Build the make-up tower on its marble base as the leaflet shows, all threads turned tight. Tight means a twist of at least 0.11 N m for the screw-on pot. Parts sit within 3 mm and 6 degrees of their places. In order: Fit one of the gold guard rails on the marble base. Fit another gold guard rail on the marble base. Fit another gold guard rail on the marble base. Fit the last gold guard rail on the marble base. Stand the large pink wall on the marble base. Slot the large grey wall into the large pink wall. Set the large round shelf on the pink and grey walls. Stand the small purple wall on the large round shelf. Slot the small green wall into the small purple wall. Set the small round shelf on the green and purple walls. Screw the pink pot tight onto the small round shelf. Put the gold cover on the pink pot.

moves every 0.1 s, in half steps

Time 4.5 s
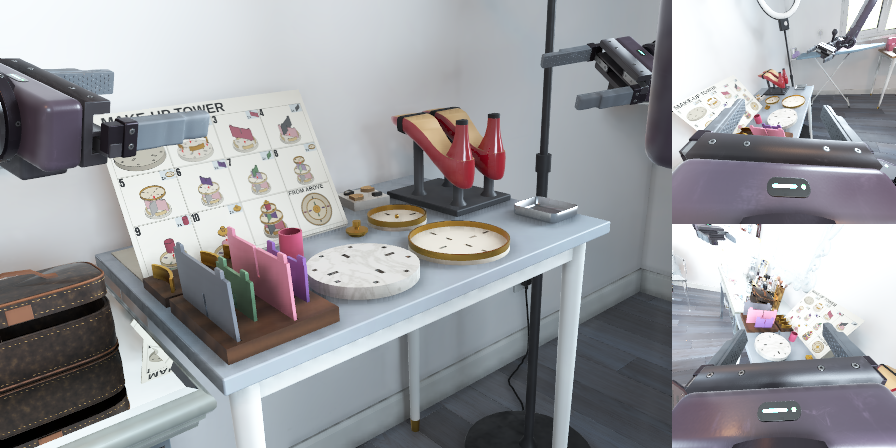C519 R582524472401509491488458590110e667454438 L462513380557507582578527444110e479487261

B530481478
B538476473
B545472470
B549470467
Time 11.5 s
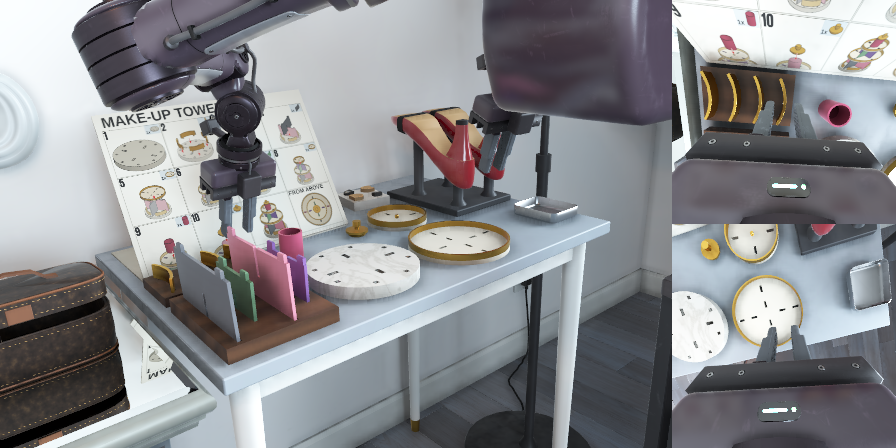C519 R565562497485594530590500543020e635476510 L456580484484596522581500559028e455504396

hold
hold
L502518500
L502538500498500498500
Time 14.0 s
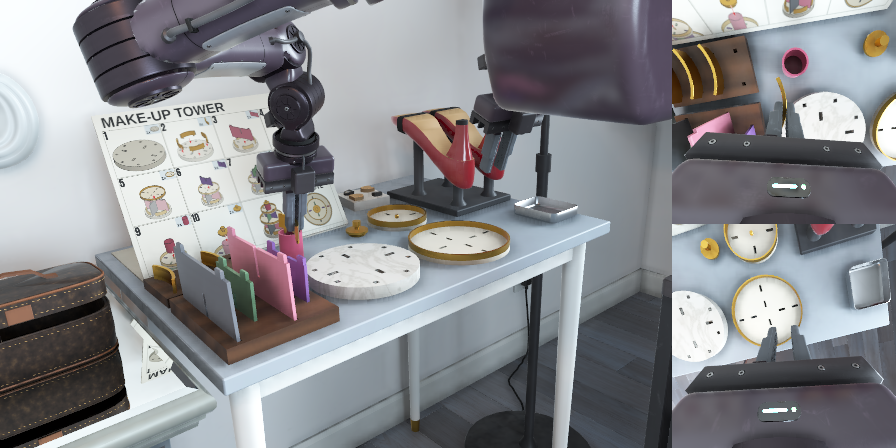C519 R565562497485594531590500543020e635476510 L484578479490596526594501534005e454503397

L623504472500548500500e504496522
L623502470500548500500e510502529
L621504472500546498500
L617506474500540498500e518508544
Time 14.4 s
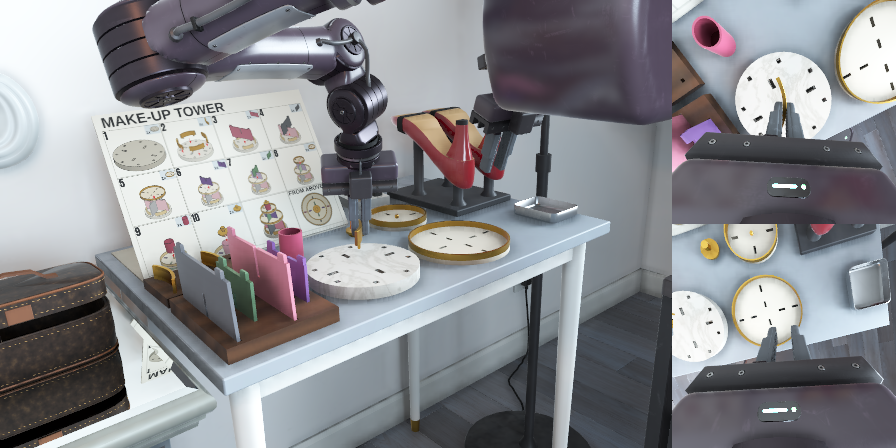C519 R565562497485594531590500543020e635476510 L510579473500596528600500499005e456504402

L602508474500532500500e520500550
L582514479500522500500e521506542
L555520485500512500500
L527524490500506500500
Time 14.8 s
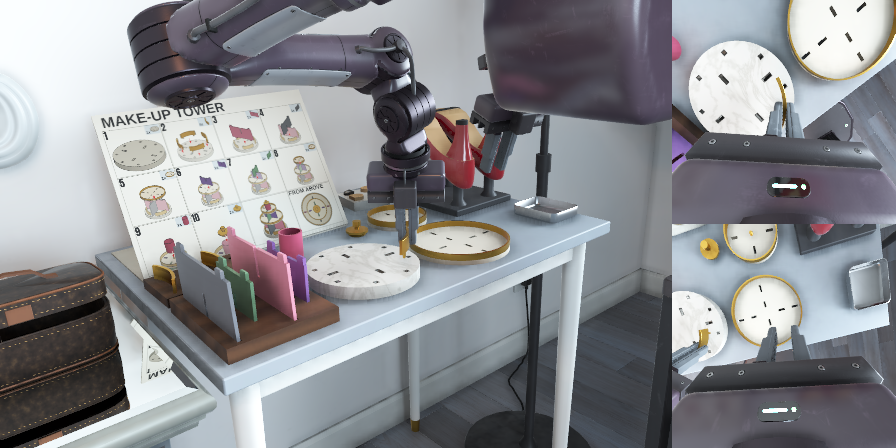C519 R565562497485594530590500543020e635476510 L526583469503596527599501484005e461505411

L506518497
hold
hold
hold
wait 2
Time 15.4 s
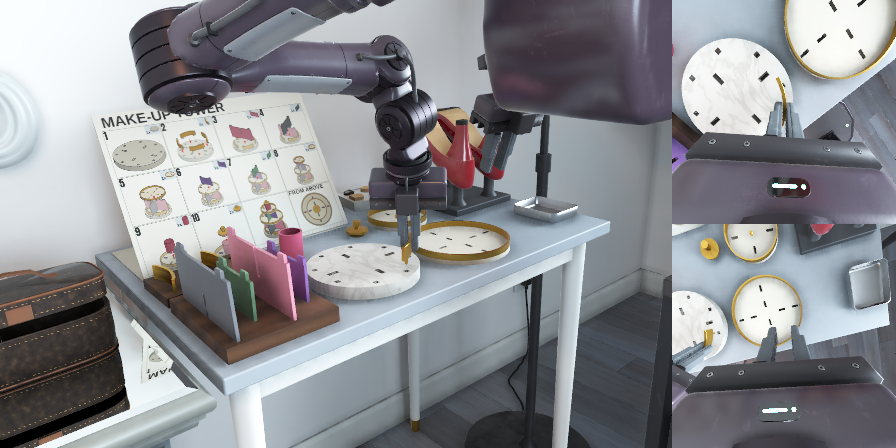C519 R565562497485594530590500543020e635476510 L526585469504596527599501484005e461507411

hold
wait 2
L502504498500502498500
L502510498500506496500
L502514498
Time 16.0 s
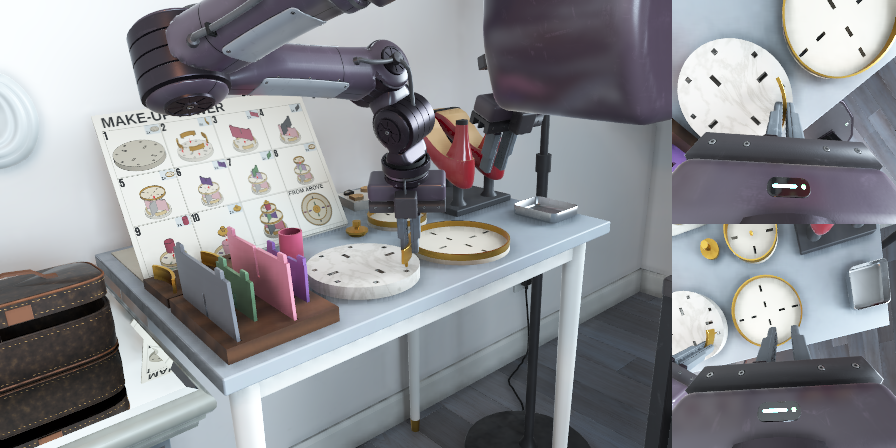C519 R565562497485594530590500543020e635476510 L526586469506596527598499481005e461507410

L502516498500502498500
L502518498
L500516498
L500510498
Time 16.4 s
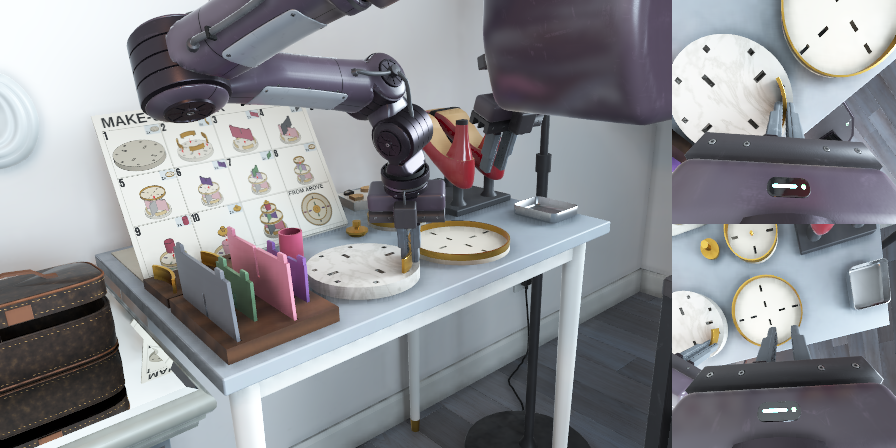C519 R565562497485594531590500543020e635476510 L526590469507596527598499481005e461509409

hold
hold
L500498498
hold
hold
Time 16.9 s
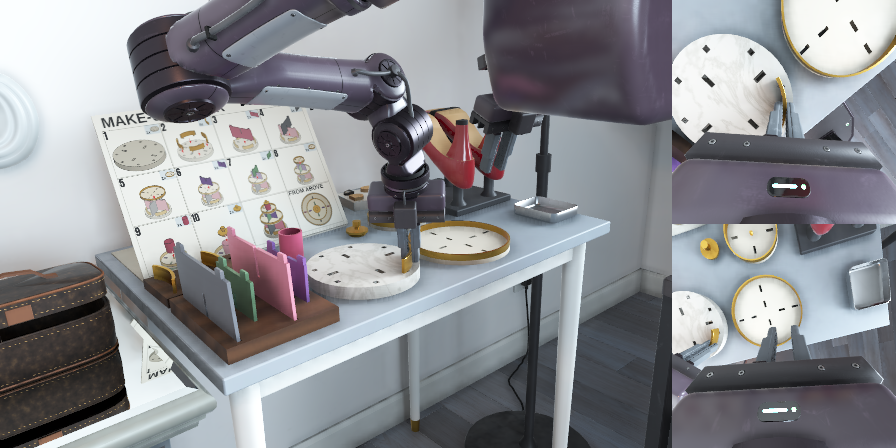C519 R565562497485594530590500543020e635476510 L526590469507596527598499481005e461509409

hold
L500500498500500500523
hold
hold
hold
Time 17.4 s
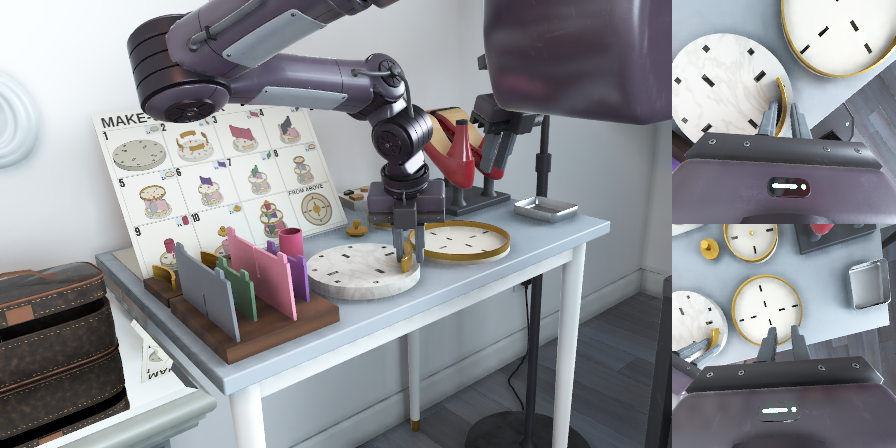C519 R565562497485594531590500543020e635476510 L526590469507596527598498481026e461509409

hold
hold
L500488498
L502462498
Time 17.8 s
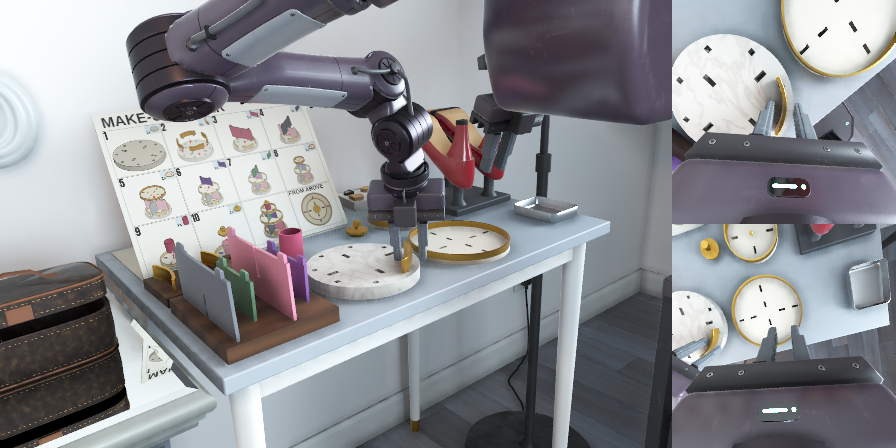C519 R565562497485594530590500543020e635476510 L526588469507596527598498481028e461508409

L496434500500498500500
L480410502500494500500e483430517
L451412506498488502500e471404508
L415444509498478502500e470430473
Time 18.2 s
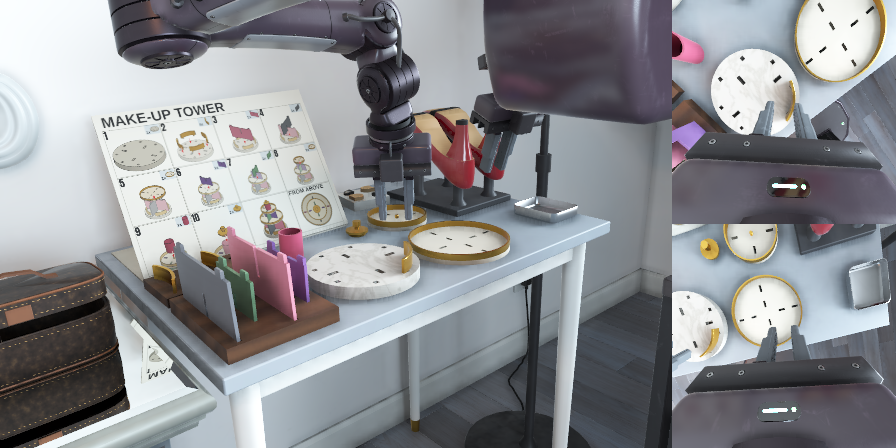C519 R565562497485594530590500543020e635476510 L519571470504596527599499487028e457495411

L391480511496470500500e472470448
L378502514496464500500e476484446
L376510514496460502500
L378512514496458502500
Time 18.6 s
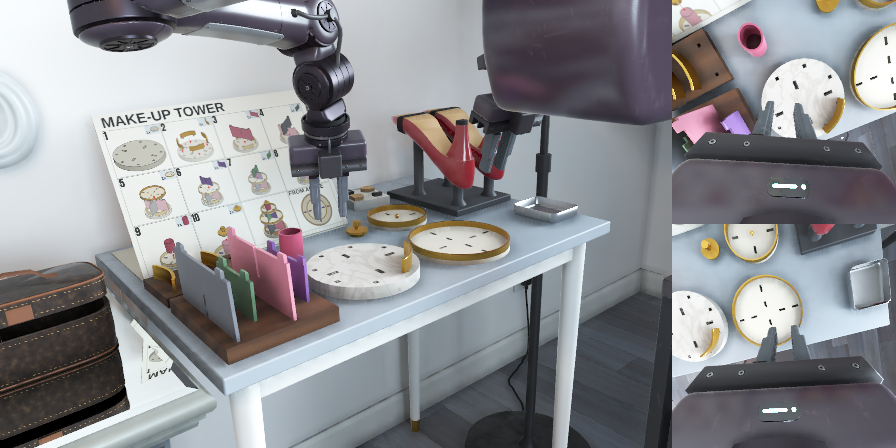C519 R565562497485594531590500543020e635476510 L492571473497597524599499516028e452490400

L380510514496456500500
L381510512498456500500
L383512512498460500500
L387512511498466502500
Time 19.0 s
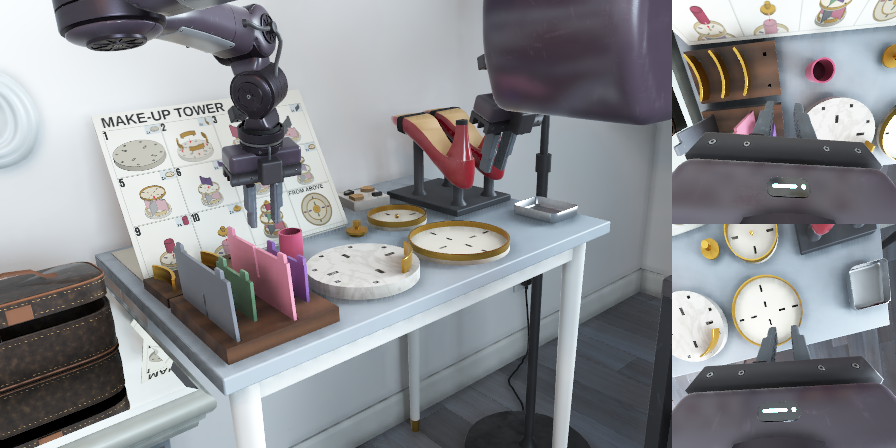C519 R565562497485594531590500543020e635476510 L466574477491598520589499546028e451489394

L397512509498472502500
L415514509498478500500
L441518507498486500500
L470520503
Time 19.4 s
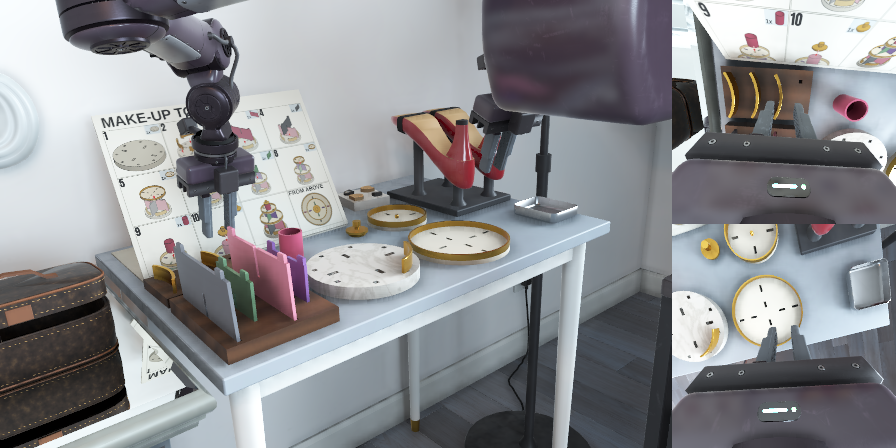C519 R565562497485594531590500543020e635476510 L449578479489598516581500558028e451490396

L488518501
hold
hold
L502498498
hold
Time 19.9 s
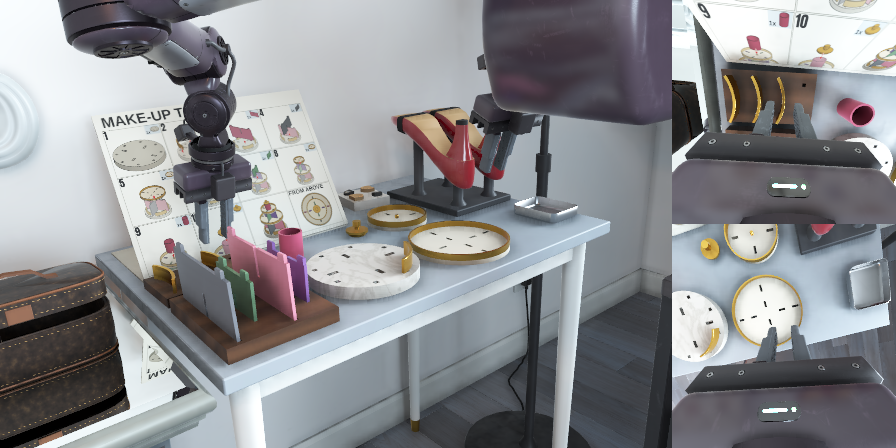C519 R565562497485594531590500543020e635476510 L448580479488598516582500558028e451491396

L502498498500498500500
hold
hold
L502518500502498500500
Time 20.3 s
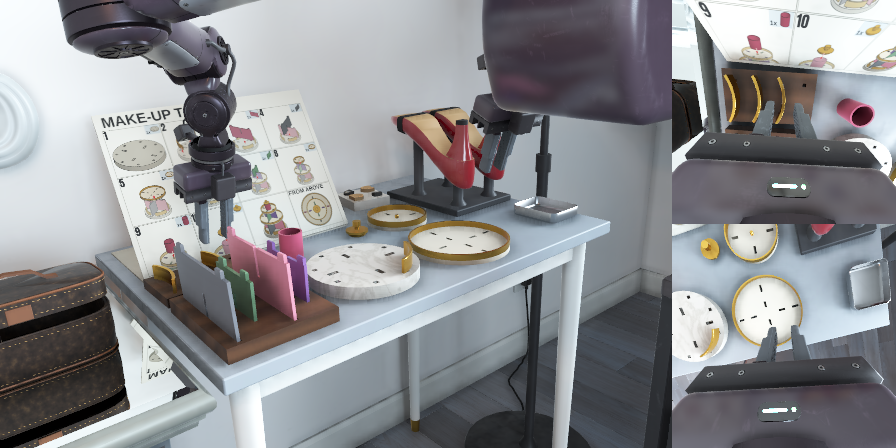C519 R565562497485594531590500543020e635476510 L448580479488598516581500559028e451491396

L500538500502496500500
L500542498500496500500
L502536498
L502528498
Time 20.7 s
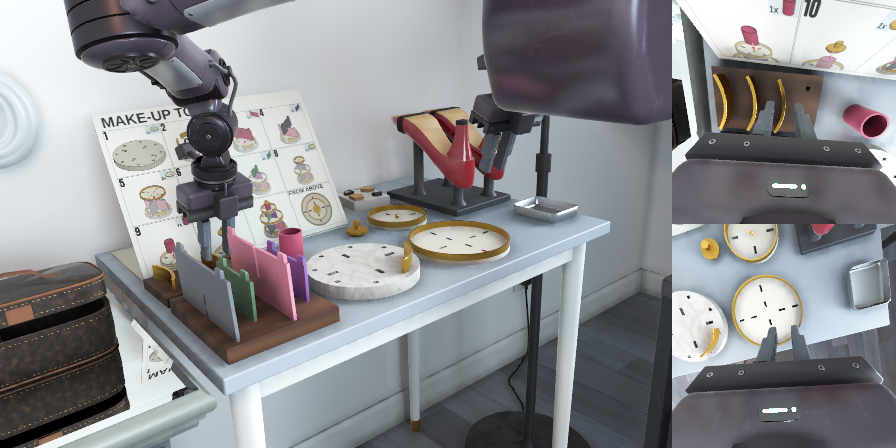C519 R565562497485594531590500543020e635476510 L448589479488598516580500561028e452495397

L502520498
L502510498
hold
hold
L502496498500500500472
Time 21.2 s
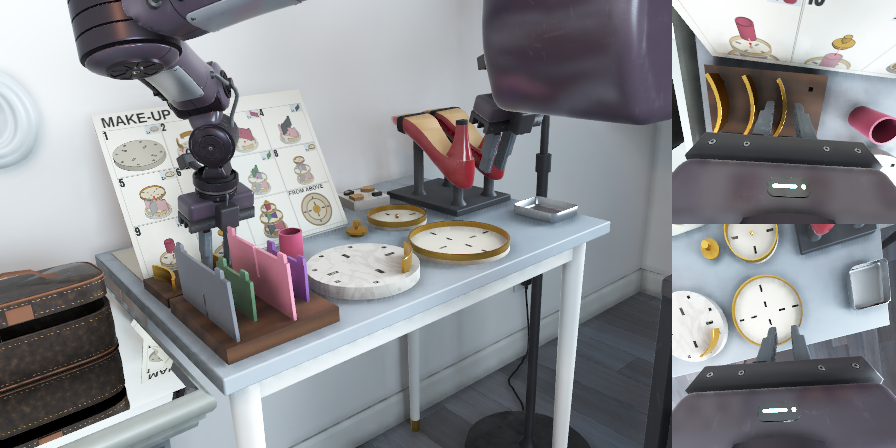C519 R565562497485594531590500543020e635476510 L448592479488598517580500560028e453496398

hold
hold
hold
hold
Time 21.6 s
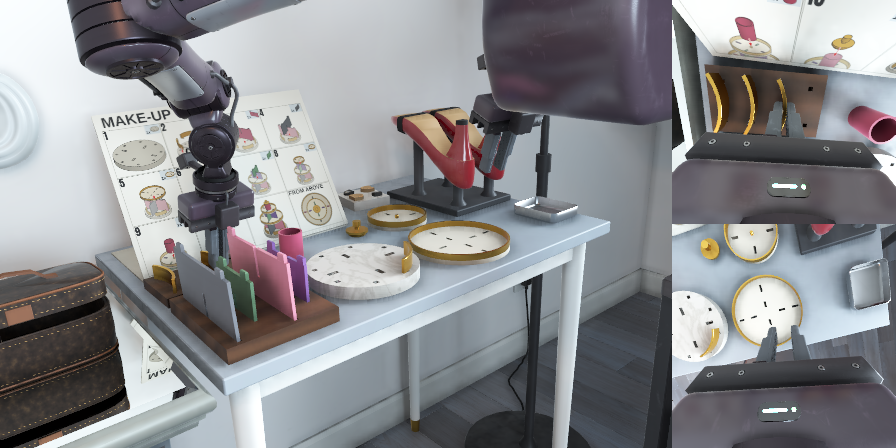C519 R565562497485594531590500543020e635476510 L448591479488598516580500560005e453496398

hold
L502496500
L502476500
L510454501
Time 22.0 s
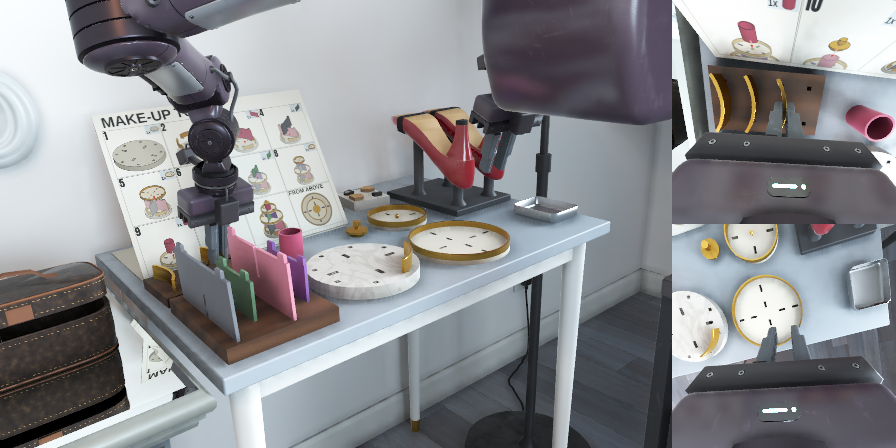C519 R565562497485594531590500543020e635476510 L448588479488598517580500561005e452495398

L540442507500492500500e499480512
L571442512500484500500e504484526
L595454518500474502500e512490547
L606470523500464500500e522482572
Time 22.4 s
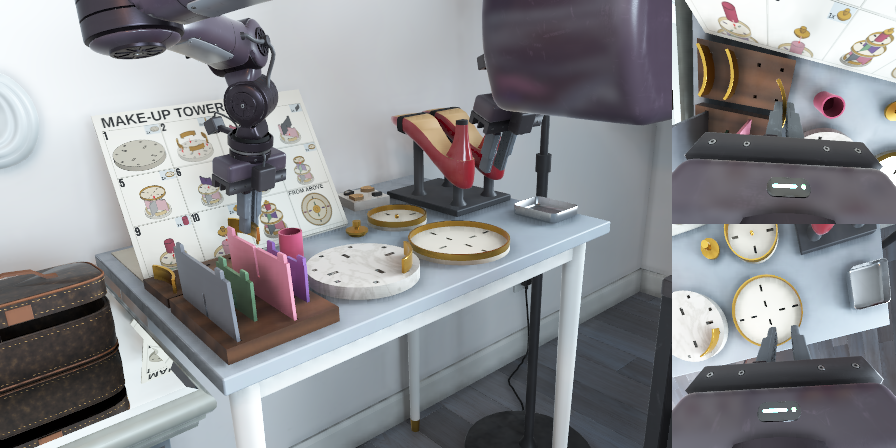C519 R565562497485594531590500543020e635476510 L464578482485598515570500572005e453492402

L612484523498456500500e533472591
L613490521498452500500e544462600
L613496519500452500500e558456603
L613498519500452500500e572452604
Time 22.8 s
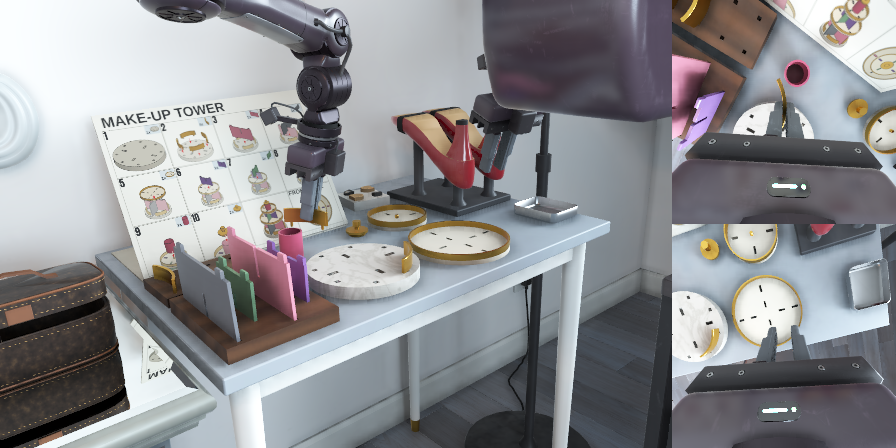C519 R565562497485594531590500543020e635475510 L489576487481598508541500591005e462484422

L607506517500458500500e576460595
Re500502500 L597512516500464500500e580476579
L577520514500474500500e565496560
L553530508500484500500
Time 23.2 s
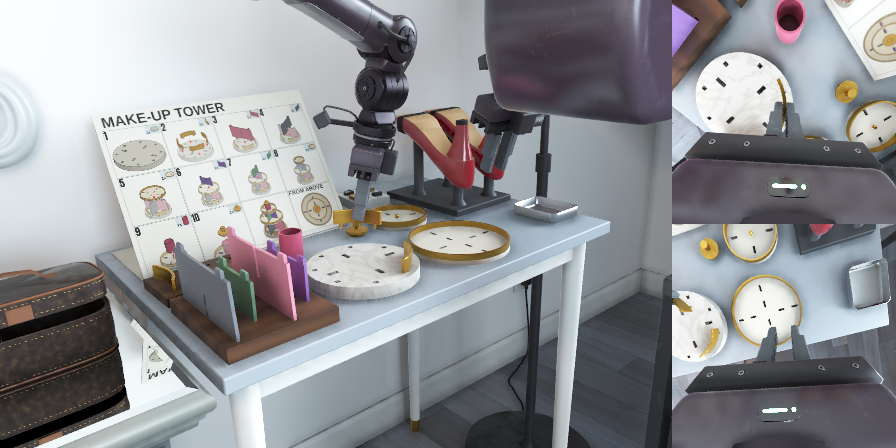C519 R565562497485594530590500543020e635476510 L508580491479598503518501598005e478478439

L528532502
L508524499
L500512498
hold
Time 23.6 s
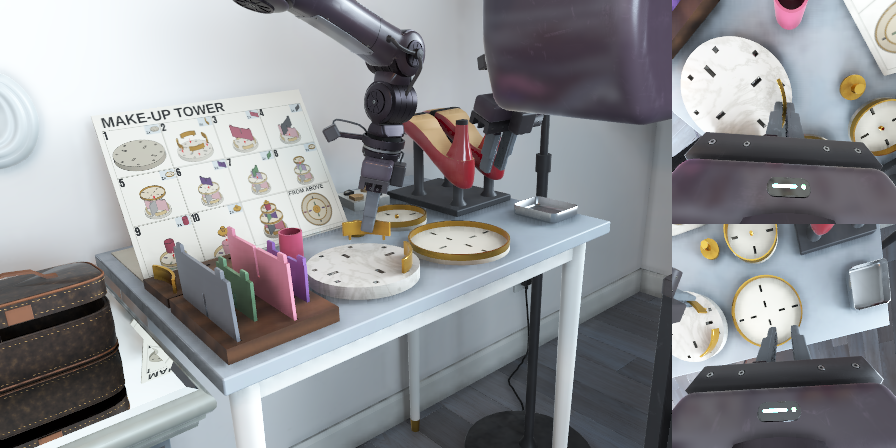C519 R565562497485594530590500543020e635476510 L510584492479598503517501599005e481482442

hold
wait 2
L498500496
L496500496
hold
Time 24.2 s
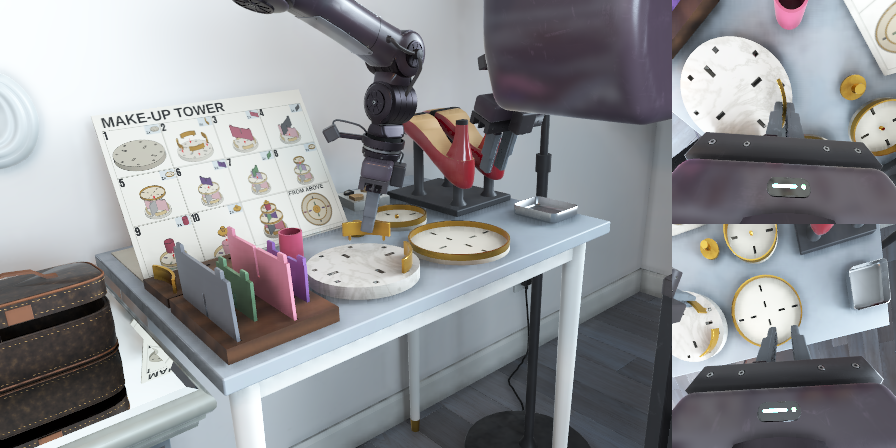C519 R565562497485594530590500543020e635476510 L510584492479598503517501599005e481482442

hold
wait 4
L500504496504498500500
L500512496
L500516496
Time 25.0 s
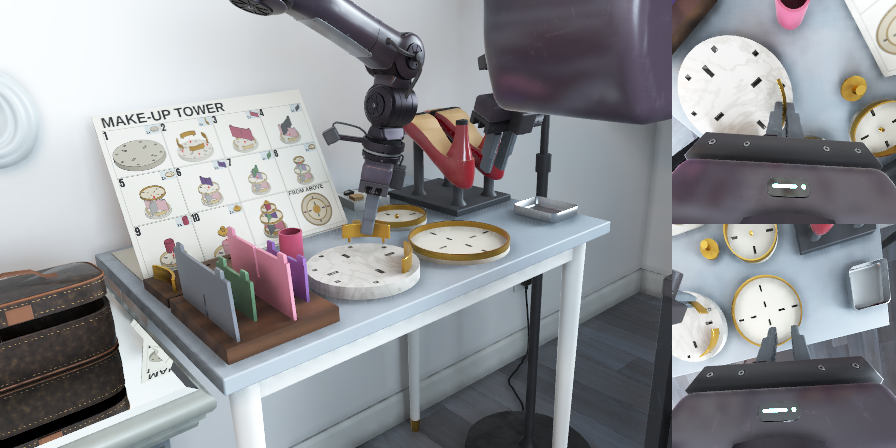C519 R565562497485594530590500543020e635476510 L510586491479598504516499599005e481483441

L500516498502500500500
L500518498
L500516498
L498512498
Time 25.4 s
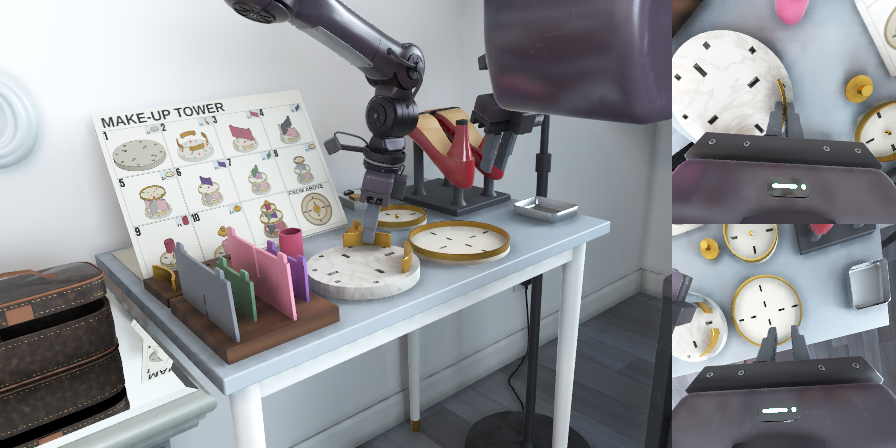C519 R565562497485594530590500543020e635476510 L510589492479598505516498599005e482485442

hold
hold
L500498498500500500500
hold
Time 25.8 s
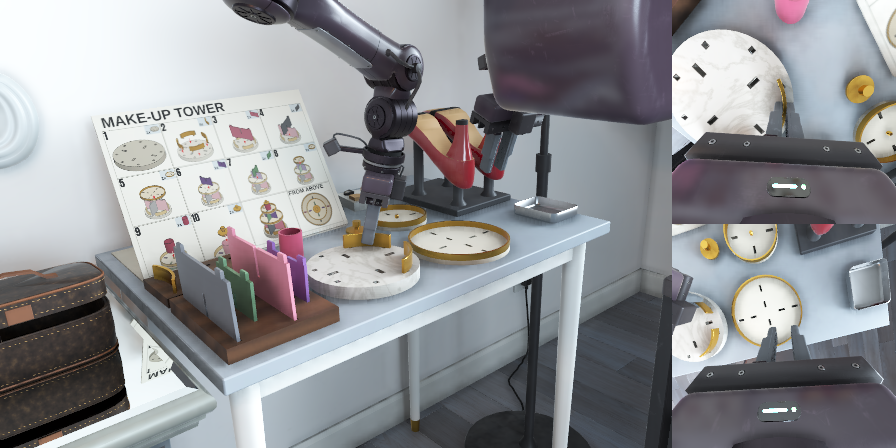C519 R565562497485594530590500543020e635476510 L510590492479598505516499599005e481485441

hold
hold
L500498498500500500523
hold
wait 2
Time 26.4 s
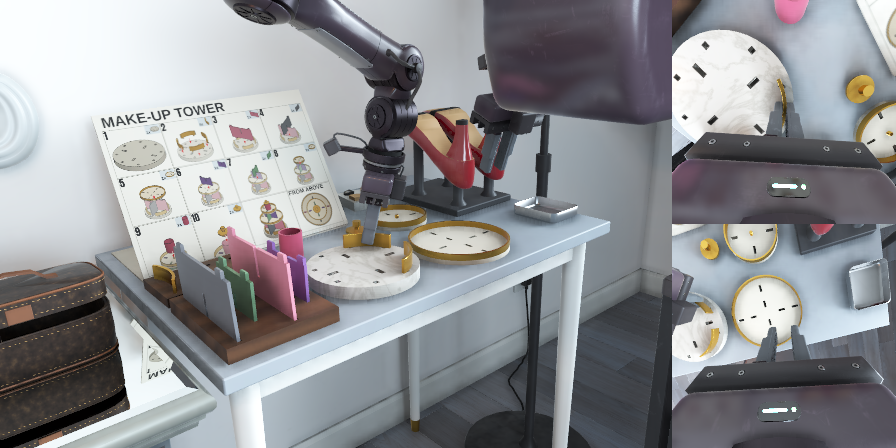C519 R565562497485594530590500543020e635476510 L510590492479598504516499599007e482485442

hold
hold
L498488496
L496462496
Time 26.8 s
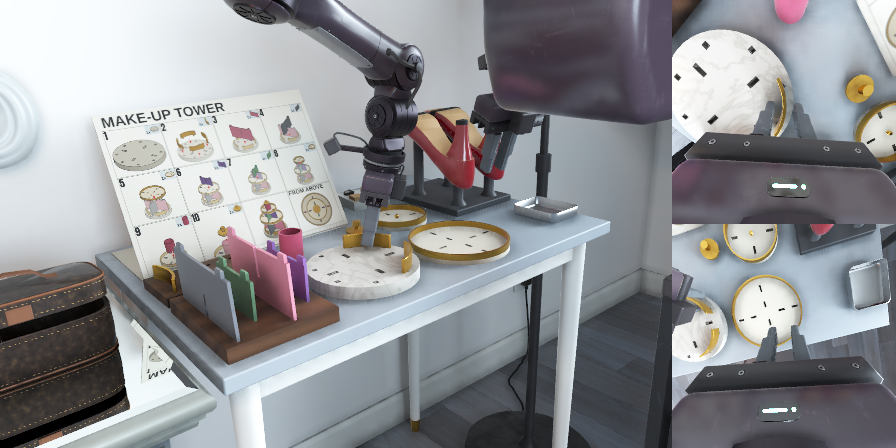C519 R565562497485594530590500543020e635476510 L510590492479598504516499599028e481485442

L483438493500502500500
L449428484500510498500
L416440475499520494500
L392468469497528492500
